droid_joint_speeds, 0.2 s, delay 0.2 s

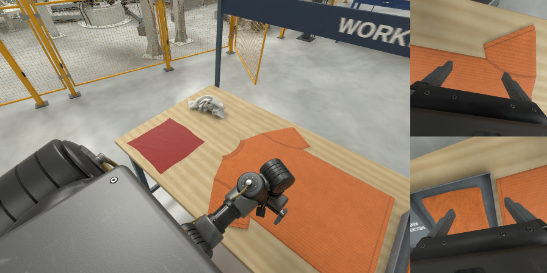R joints 82 41 -105 92 -70 -7 141, 519 -322 183, 0 0 -100, 0 100 0, 110. L joints 14 -9 -7 98 -17 -113 25, 478 143 126, 0 0 -100, 0 100 0, 110. Torso joints 915. Base. Head 45 45. Camera 108 58 813, 50 50 -71, 71 -71 0

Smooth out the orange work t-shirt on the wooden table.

[0.00, 0.02, 0.00, 0.00, 0.00, 0.00, -0.02, 0.00, 0.01, 0.00, -0.01, -0.01, 0.00, 0.00, 0.01, 0.00, 0.000, 0.000, 0.000, 0.03, 0.00, 0.00]
